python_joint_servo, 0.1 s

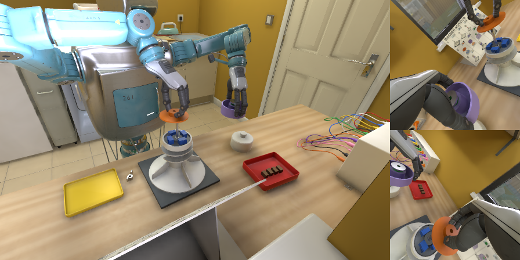R joints 134 24 -95 108 85 -76 73, 506 -22 1065, 0 -1 -100, 97 25 0, 24, tips 16 25 125, 24 64 126, 7 65 125. L joints 140 63 -114 121 89 -59 36, 504 226 1010, 0 -1 -100, -91 42 0, 85, tips 15 4 124, 21 -96 125, 4 -96 125. Torso joints 206. Base. Camera 932 -271 1328, -66 51 -56, 58 81 4
right.servo_j([2.346, 0.411, -1.665, 1.877, 1.477, -1.327, 1.266])
right.gripper.move(0.024)
right.move_thumb(0.016, 0.025, 0.125)
right.move_index(0.024, 0.064, 0.126)
right.move_middle(0.007, 0.065, 0.125)
left.servo_j([2.451, 1.096, -1.984, 2.117, 1.550, -1.028, 0.631])
left.gripper.move(0.085)
left.move_thumb(0.015, 0.004, 0.124)
left.move_index(0.021, -0.096, 0.125)
left.move_middle(0.004, -0.096, 0.125)
torso.move(0.206)
base.move(0.000, 0.000, 0.000)

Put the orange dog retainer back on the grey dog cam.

right.servo_j([2.345, 0.379, -1.660, 1.868, 1.473, -1.329, 1.292])
right.gripper.move(0.009)
right.move_thumb(0.017, 0.037, 0.122)
right.move_index(0.023, 0.058, 0.124)
right.move_middle(0.006, 0.062, 0.124)
left.gripper.move(0.070)
left.move_thumb(0.015, -0.009, 0.126)
left.move_index(0.021, -0.087, 0.126)
left.move_middle(0.004, -0.091, 0.126)
